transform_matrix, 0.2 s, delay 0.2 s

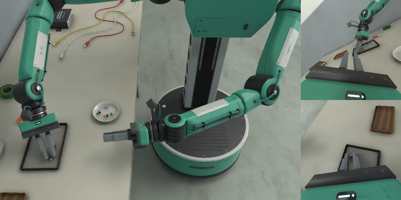R 595 -602 25, 63 29 -72, 42 -91 0, 13. L 575 -411 95, 17 -99 0, -76 -13 -64, 18. Camera 1078 -270 830, -67 -1 -75, -2 100 0
right matrix: 0.655 0.416 0.630 0.595 0.301 -0.909 0.287 -0.602 0.693 0.002 -0.721 0.025; gripper: 0.013
left matrix: -0.629 -0.759 0.166 0.575 -0.103 -0.131 -0.986 -0.411 0.770 -0.638 0.004 0.095; gripper: 0.018

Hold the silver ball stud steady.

right matrix: 0.586 0.416 0.696 0.591 0.275 -0.909 0.312 -0.606 0.762 0.008 -0.647 0.023
left matrix: -0.629 -0.759 0.167 0.575 -0.104 -0.131 -0.986 -0.411 0.771 -0.637 0.004 0.096
